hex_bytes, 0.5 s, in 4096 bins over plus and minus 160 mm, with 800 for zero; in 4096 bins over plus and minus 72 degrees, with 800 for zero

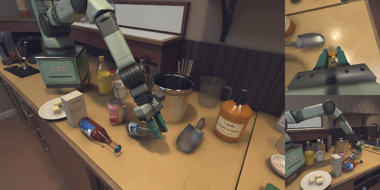R 72 399 400, 46 82 -35, -61 0 -79, 30. Camera 488, 1 52 85, 100 -2 0

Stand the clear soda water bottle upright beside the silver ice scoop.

A7A7F2631800800800BBE
